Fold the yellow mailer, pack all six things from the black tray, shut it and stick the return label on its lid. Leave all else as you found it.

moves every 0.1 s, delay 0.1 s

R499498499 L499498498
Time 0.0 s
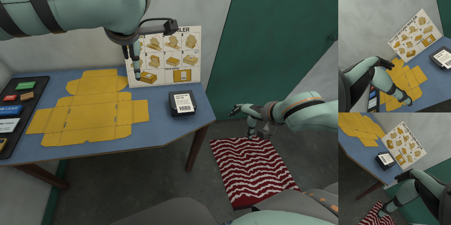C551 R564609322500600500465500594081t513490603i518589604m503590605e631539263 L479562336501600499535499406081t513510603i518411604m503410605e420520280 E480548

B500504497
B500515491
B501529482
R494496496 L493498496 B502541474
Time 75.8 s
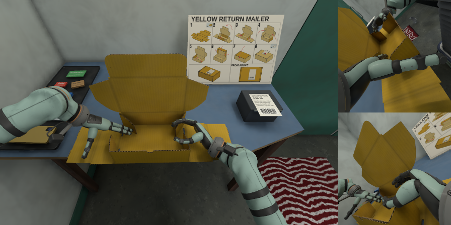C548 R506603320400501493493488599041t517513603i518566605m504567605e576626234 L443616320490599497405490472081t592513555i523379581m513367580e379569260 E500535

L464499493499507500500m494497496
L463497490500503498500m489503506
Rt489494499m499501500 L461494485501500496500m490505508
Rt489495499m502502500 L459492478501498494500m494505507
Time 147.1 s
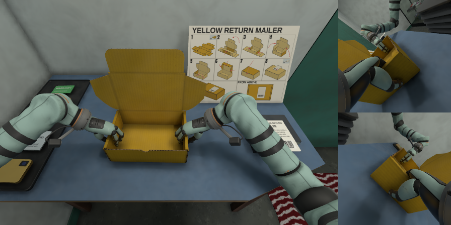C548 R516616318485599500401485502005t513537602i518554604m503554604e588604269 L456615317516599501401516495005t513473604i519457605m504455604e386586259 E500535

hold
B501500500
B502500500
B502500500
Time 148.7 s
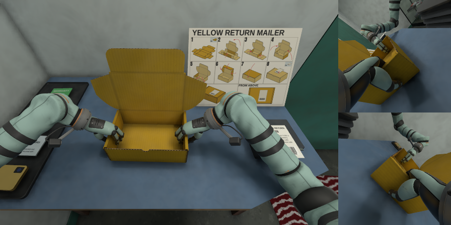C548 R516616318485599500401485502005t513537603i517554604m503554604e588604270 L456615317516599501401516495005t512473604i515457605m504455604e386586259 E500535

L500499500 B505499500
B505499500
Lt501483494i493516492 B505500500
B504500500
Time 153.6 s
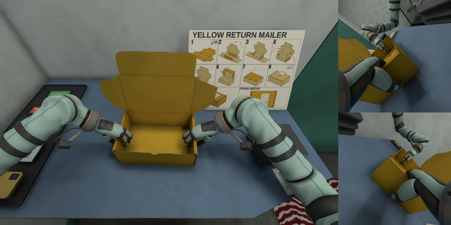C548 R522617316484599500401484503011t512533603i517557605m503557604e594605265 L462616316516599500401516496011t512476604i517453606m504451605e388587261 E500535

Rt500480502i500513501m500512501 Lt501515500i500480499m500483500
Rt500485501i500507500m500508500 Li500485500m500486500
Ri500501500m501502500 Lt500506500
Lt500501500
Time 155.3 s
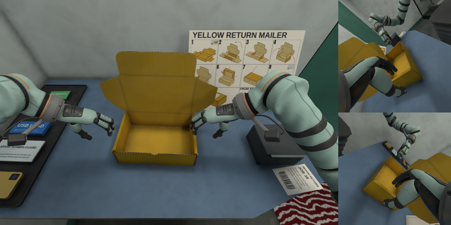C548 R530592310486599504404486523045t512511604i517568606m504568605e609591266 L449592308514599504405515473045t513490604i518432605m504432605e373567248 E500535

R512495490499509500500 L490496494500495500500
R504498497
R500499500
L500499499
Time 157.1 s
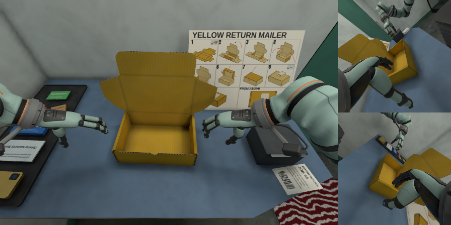C548 R534590306487599504407486534045t512511604i517568606m504568605e612590263 L445590306513599505407514466081t513523596i518397595m503401598e371564243 E500535

Lm500492495
Li500498499
L497499498499498501500t500497503i500503502m500503503
L484502494499492501500t500491508i500509507m500510508e494495483
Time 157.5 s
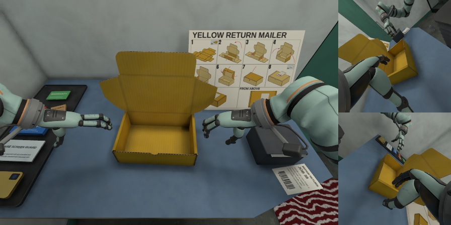C548 R534590306487599504407486534045t512511604i517568606m504568605e612589263 L445590306513599505407514466081t513531589i518390590m503390591e371564243 E500535

L471505489499486501500t500489509i500512509m500512509e490490466
L466506487498484501500t500490507i500511508m500512508e490487461
L465506487498483501500i500511507m500513507e494491463
L465506488498483502500t500496502i500510506m500505503e497499466
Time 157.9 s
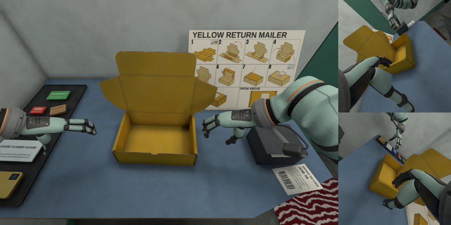C548 R534590306487599504407486534045t512511604i517568606m504568605e612589264 L432593302511599505416512447081t513520598i518402599m503403601e367559226 E500535

L466506489498484502500t500496502i500505503m500505503
L466506489498483502500t500495503i500504502
L465506488498483502500i500501500m500501500
L465506487498483502500t500492502i500509503m500506501
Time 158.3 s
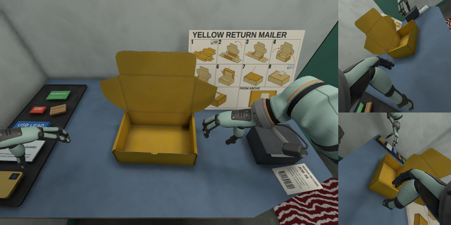C548 R534590306487599504407486534045t512511604i517568606m504568605e612589264 L417596297508600505432509427081t513515601i518410604m503409605e367563211 E500535

L465506488498483502500t500499500i500501500m500501500
L465506489498483502500t500492502i500501500m500501500
L465506489498483502500t500501500i500496499m500498500
L465506488498483502500
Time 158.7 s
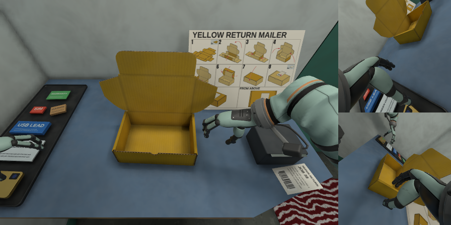C548 R534590306487599504407486534045t512511604i517568606m504568605e612590264 L401599292505600504453506412081t513509603i518413604m503411605e369566199 E500535

L465506488498483502500t500502500i500499500
L466506488498483502500
L466506489498483502500
L466506489498483502500
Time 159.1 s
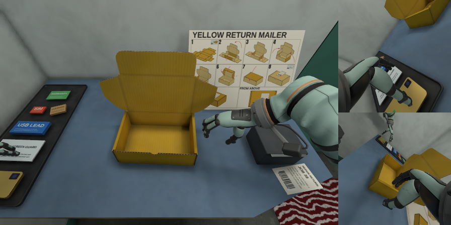C548 R534590306487599504407486534045t512511604i517568606m504568605e612590264 L385602287502600502477502403081t512511603i518411604m503410605e372567191 E500535

L469505490498485502500e504503490
L482502493499491502500e503505495
L494500497e501502499
hold
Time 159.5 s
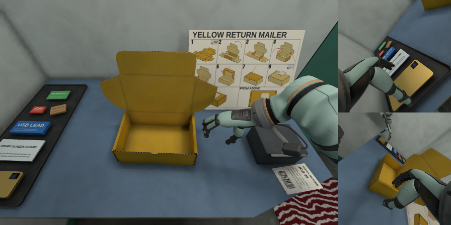C548 R534590306487599504407486534045t512511604i517568606m504568605e612589264 L375605284500600500495500400081t513510603i518411604m503410605e374569188 E500535

L501498499500500500500
hold
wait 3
L501499500
L501499501
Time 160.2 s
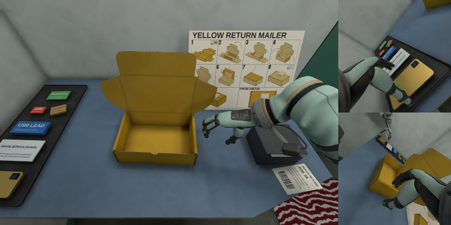C548 R534590306487599504407486534045t512511604i517568606m504568605e612590264 L374605284500600500495500400081t513510603i518411604m503410605e374569188 E500535

hold
hold
L501500499
L502512501500499500500
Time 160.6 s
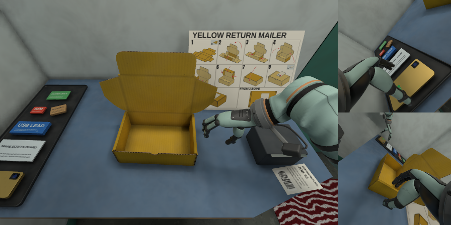C548 R534590306487599504407486534045t512511604i517568606m504568605e612590264 L375605284500600500495500400081t513510603i518411604m503410605e373569189 E500535

L502524502500498500500
L501525501
L501520500
L501510499
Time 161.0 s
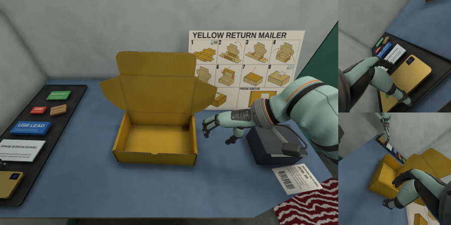C548 R534590306487599504407486534045t512511604i517568606m504568605e612590264 L375616285500600500496500400081t513510603i518411604m503410605e375574189 E500535

L501501499
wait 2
Lt500498501i500502501m500502500
Lt500492501i500508501m500508500
Lt500488501i500511501m500512500
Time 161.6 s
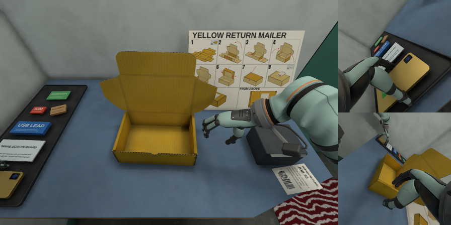C548 R534590306487599504407486534045t512511604i517568606m504568605e612590264 L375617285500600500496500400081t513509604i518412605m503411605e375574189 E500535

Lt500489501i500511500m500513500
Lt500499501i500504500m500505500
Li500502500m500501500
Lt500493501i500506501m500502500
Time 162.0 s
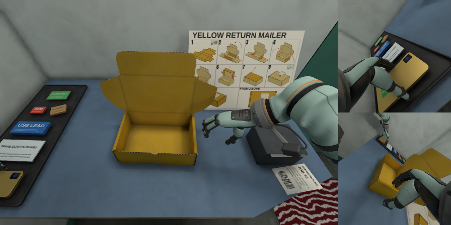C548 R534590306487599504407486534045t512511604i517568606m504568605e612590264 L375617285500600500496500400069t513503605i518421605m503422605e375574189 E500535

Lt500482502i500511501m500505500
Lt501480502i499513501m500507500
Lt501480501i499514500m500508500
hold
Lt501482501
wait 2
Le501505502
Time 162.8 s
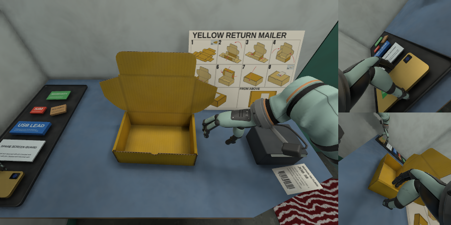C548 R534590306487599504407486534045t512511604i517568606m504568605e612590264 L375617285500600500496500400065t513501606i517423606m503423605e375574189 E500535

Le505517504
Le510529505
Le513534507
L500494500e510526508
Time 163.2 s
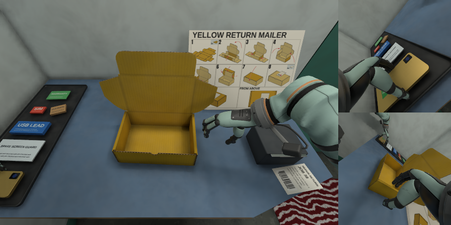C548 R534590306487599504407486534045t512511604i517568606m504568605e612590264 L375617285500600500496500400065t513501606i517423606m503423605e379585190 E500535

L500485500t499481501i500513500e501506506
L502474500e492488504
L506465501e487479505
L516465506
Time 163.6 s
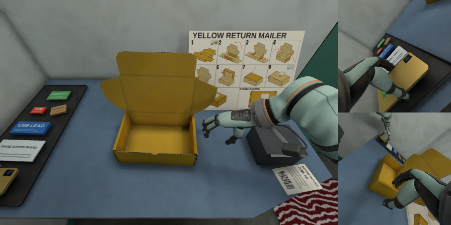C548 R534590306487599504407486534045t512511604i517568606m504568605e612590264 L376607286500600500496500400065t512501606i518423606m503423605e377583192 E500535

L530475514
L540486520
L544491522
L546492522e489486537
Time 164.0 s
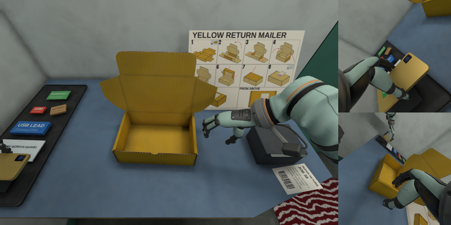C548 R534590306487599504407486534045t512511604i517568606m504568605e612590264 L392600294500600499497499400065t512501606i518423606m503423605e371574202 E500535

L546493522e490483541
L546493523t501481501e491476545
L547493522e495471550
L547492522e499475552
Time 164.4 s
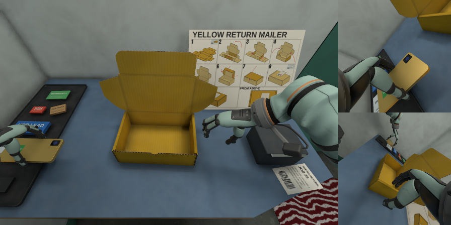C548 R534590306487599504407486534045t512511604i517568606m504568605e612589264 L412598304500600499497499400065t512501606i518423606m503423605e367563222 E500535

L545492522e506488555
L544492522e512508555
L546493523
L548493522501501499500
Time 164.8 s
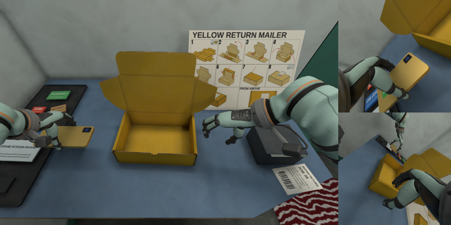C548 R534590306487599504407486534045t512511604i517568606m504568605e612589264 L431596315500600499497499400065t512501606i518423606m503423605e372564247 E500535

L549493519
L549494514
L550496508501501500500
L551497503
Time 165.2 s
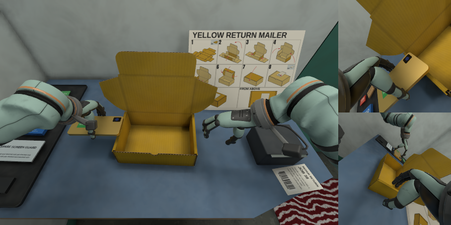C548 R534590306487599504407486534045t512511604i517568606m504568605e612589263 L453595321500600499496499400065t512501606i518423606m503423605e386569269 E500535

L551498500t502481501e540508537
L551498498e542507534
L551498498
L550500498
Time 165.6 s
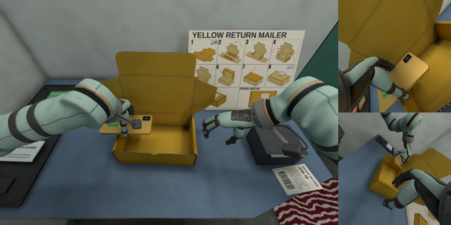C548 R534590306487599504407486534045t512511604i517568606m504568605e612589263 L475595322499600499496499400065t513501606i518423606m503423605e404570285 E500535

L548501497
L539510497
L522527498
L508538499
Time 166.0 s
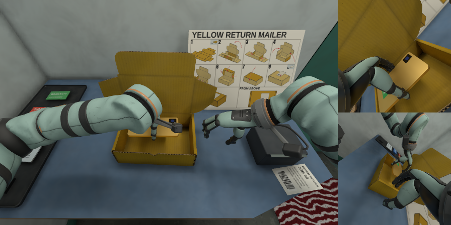C548 R534590306487599504407486534045t512511604i517568606m504568605e611589263 L492602322499600499496499400065t513501606i518423606m503423606e418573291 E500535

L501539499
L498533498
L498524498t499481501
L499515499
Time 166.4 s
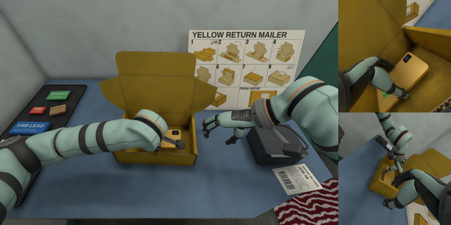C548 R534590306487599504407486534045t512511604i517568606m504568605e612589263 L493617321500600500496500400065t513501606i518423606m503423606e419583286 E500535

hold
hold
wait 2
L499498499
L498498499
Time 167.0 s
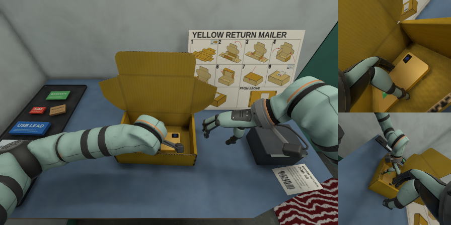C548 R534590306487599504407486534045t512511604i517568606m504568605e612589263 L493619321500600500496500400065t513501606i518423606m503423605e418585286 E500535

hold
L498498499
hold
hold
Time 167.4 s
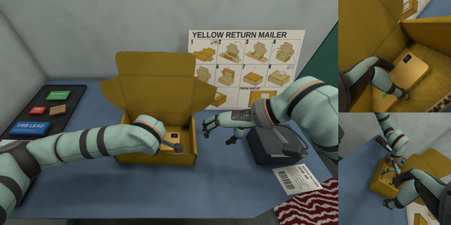C548 R534590306487599504407486534045t512511604i517568606m504568605e612589263 L492619321500600500496500400065t513501606i518423606m503423605e418585286 E500535

L500499498t500485501i500511500m500506499
Lt500494501i500504500m500502500
Lt500501500i500499500m500499500
Lt500501500i500499500
Lt500501500i500498500m500498500
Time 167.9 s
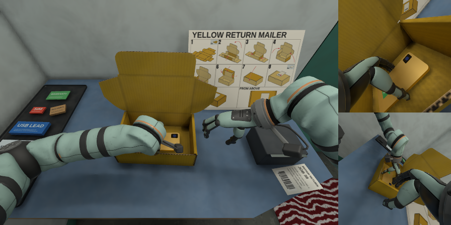C548 R534590306487599504407486534045t512511604i517568606m504568605e612589263 L492619321500600500496500400068t512503605i518422606m503422605e418585286 E500535

Lt500501500i500498500m500497500
Lt500505499i500494500m500493500
Lt500511496i500489498m500485499
Lm500484498
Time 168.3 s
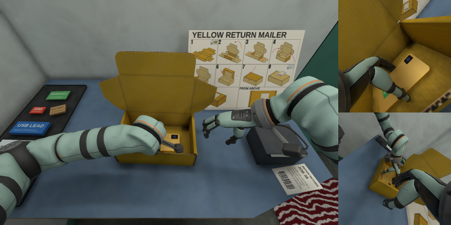C548 R534590306487599504407486534045t512511604i517568606m504568605e612589263 L492619321500600500496500400076t512506605i518417606m503418605e418585286 E500535

Lt500506498i500494498
Lt500501500m500499499
Lm500503500
L499497499
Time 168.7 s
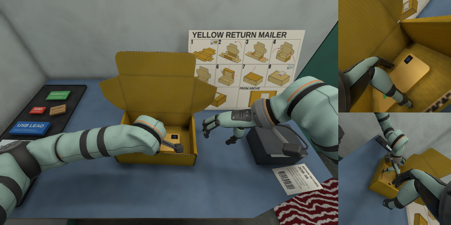C548 R534590306487599504407486534045t512511604i517568606m504568605e612589263 L492619321500600500496500400081t512514602i518409603m503406604e418585286 E500535

L499488499
L499476499
L500464499
L499455499
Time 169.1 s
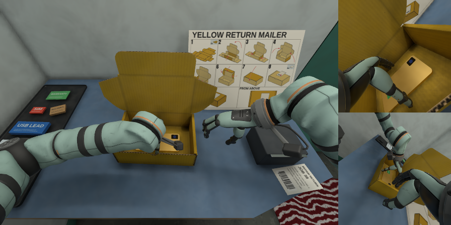C548 R534590306487599504407486534045t512511604i517568606m504568605e612589263 L492612321500600500496500400081t512513602i518409603m503408604e418580288 E500535

L489459499
L477469499e481483499
L463481499e469493489
L453491498e460499479
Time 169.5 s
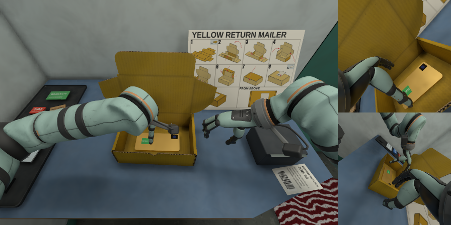C548 R534590306487599504407486534045t512511604i517568606m504568605e612589263 L485596321500600500496500400081t512513602i518409603m503408604e409571288 E500535

L449495498e457501473
L449496498
L450497498
L450498498
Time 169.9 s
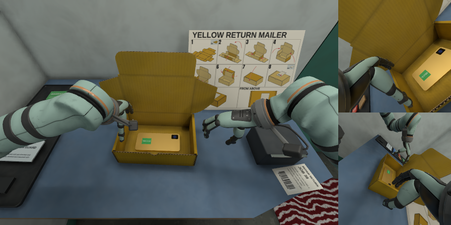C548 R534590306487599504407486534045t512511604i517568606m504568605e612589263 L463595321500600500496500400081t512513602i518409603m503408604e391571274 E500535

L450500497
L450502496e469497458
L450504494e474496457
L451506493e476492456
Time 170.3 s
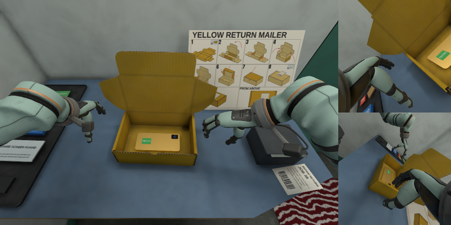C548 R534590306487599504407486534045t512511604i517568606m504568605e612590263 L441595319500600500495500400081t512513602i518409603m503408604e376568255 E500535

L451506493e480487457
L451506494e483487457
L451507493e488489460
L450507493e492493464
